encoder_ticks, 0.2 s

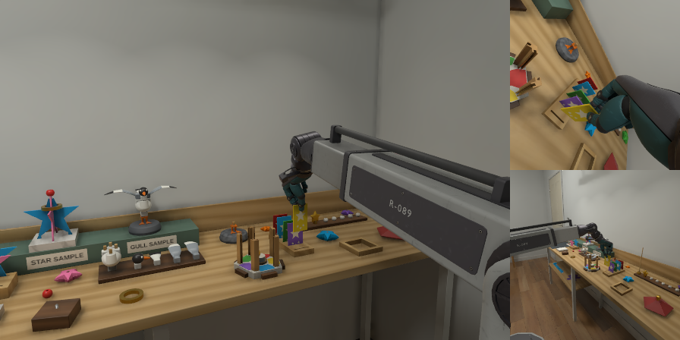R joints 18 99 119 -12 -59 -14, 716 -249 952, -5 -34 -94, 99 -14 0, 0, tips 15 40 122, 25 53 121, 7 54 123, -8 29 69, -17 30 59. Torso joints 555. Base. Camera -6 426 1216, 81 -57 -15, -58 -81 -2
2248,3170,119,1914,1379,1891,0,15,40,122,25,53,121,7,54,123,-8,29,69,-17,30,59,555,0,0,2048

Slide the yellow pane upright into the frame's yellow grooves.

2254,3202,113,1989,1363,1776,0,17,55,115,22,46,118,6,47,119,-8,29,65,-17,31,57,554,0,0,2048
